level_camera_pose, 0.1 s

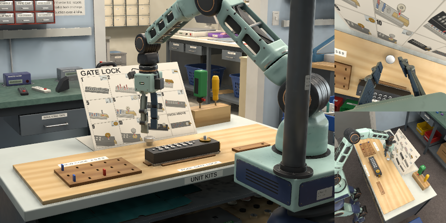R -62 429 1618, 1 100 -1, 44 1 90, 57. Base. Camera 1395, 0 23 97, 100 0 0
R484607655501600499544501590057 B500500500

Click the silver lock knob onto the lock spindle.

R484610655500600500544500590057
